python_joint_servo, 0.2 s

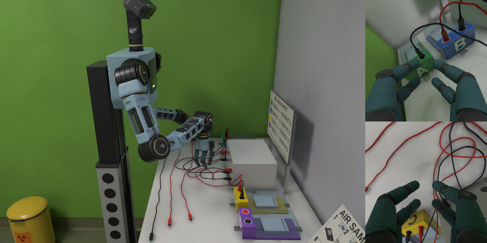R joints 16 25 -52 111 27 -99 -4, 346 -85 129, 3 0 -100, 50 86 2, 20, tips 19 -19 132, 19 18 131, -19 18 131, -19 -18 131. L joints -27 1 33 93 90 -43 -31, 393 389 99, 90 -16 -40, -35 -82 -45, 21, tips 19 19 131, 19 -18 131, -19 -18 131, -19 18 132. Torso joints 856. Base. Camera 323 -1250 763, -6 94 -34, 100 5 -2
right.servo_j([0.279, 0.432, -0.905, 1.935, 0.470, -1.729, -0.069])
right.gripper.move(0.020)
right.move_thumb(0.019, -0.019, 0.132)
right.move_index(0.019, 0.018, 0.131)
right.move_middle(-0.019, 0.018, 0.131)
right.move_ring(-0.019, -0.018, 0.131)
left.servo_j([-0.465, 0.022, 0.579, 1.629, 1.577, -0.742, -0.542])
left.gripper.move(0.021)
left.move_thumb(0.019, 0.019, 0.131)
left.move_index(0.019, -0.018, 0.131)
left.move_middle(-0.019, -0.018, 0.131)
left.move_ring(-0.019, 0.018, 0.132)
torso.move(0.856)
base.move(0.000, 0.000, 0.000)

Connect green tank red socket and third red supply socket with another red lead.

right.servo_j([0.204, 0.497, -0.832, 2.003, 0.474, -1.735, 0.042])
right.gripper.move(0.021)
right.move_thumb(0.019, -0.019, 0.131)
right.move_ring(-0.019, -0.018, 0.132)
left.servo_j([-0.532, 0.108, 0.526, 1.722, 1.351, -0.715, -0.395])
left.move_thumb(0.019, 0.019, 0.132)
left.move_ring(-0.019, 0.018, 0.131)
